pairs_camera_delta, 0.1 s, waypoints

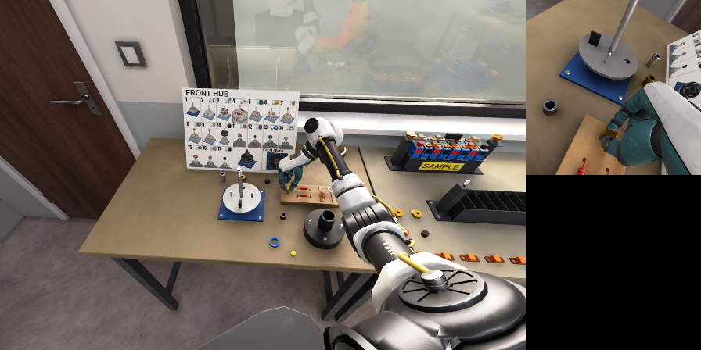R 88 44 795, -3 84 54, -100 -7 6, 0, tips 15 38 124, 16 57 125, 6 44 68, -10 40 60, -21 40 55. Base. Head -27 46. Camera 653, 0 -68 -73

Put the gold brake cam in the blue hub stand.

position x=-1 y=-12 z=-12 thumb thumb_x=+0 thumb_y=+9 thumb_z=-3 index index_x=+1 index_y=-8 index_z=-3 middle middle_x=+0 middle_y=+0 middle_z=-2 ring ring_x=+0 ring_y=+0 ring_z=-3 little little_x=+0 little_y=+1 little_z=-2 | base forward=+0 left=-1 turn_left=+0.0 | head pan=-0.2 tilt=+0.0
